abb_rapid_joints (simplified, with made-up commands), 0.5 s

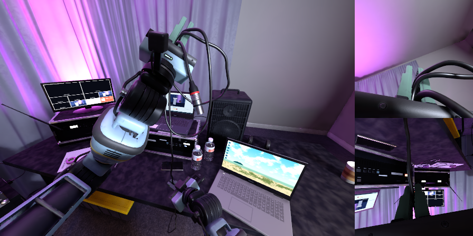R joints 33 -7 -37 95 -159 49 152, 497 143 188, 56 72 -41, -83 52 -21, 6. L joints 80 19 -36 122 -21 -47 12, 488 95 759, 66 -25 71, 22 -84 -50, 9. Torso joints 491. Head 14 26. Camera 137 24 696, 87 22 -44, 25 -97 0
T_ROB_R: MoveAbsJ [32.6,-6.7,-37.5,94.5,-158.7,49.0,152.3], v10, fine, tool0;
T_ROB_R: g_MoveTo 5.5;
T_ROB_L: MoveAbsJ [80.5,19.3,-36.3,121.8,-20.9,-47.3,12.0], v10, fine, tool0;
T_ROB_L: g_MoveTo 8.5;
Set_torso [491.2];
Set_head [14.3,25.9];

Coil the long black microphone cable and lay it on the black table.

T_ROB_R: MoveAbsJ [46.8,18.3,-43.5,107.2,-138.7,54.8,121.2], v300, fine, tool0;
T_ROB_R: g_MoveTo 0.0;
T_ROB_L: MoveAbsJ [80.6,19.3,-36.3,121.7,-20.6,-47.3,12.0], v10, fine, tool0;
T_ROB_L: g_MoveTo 0.4;
Set_head [14.4,26.0];
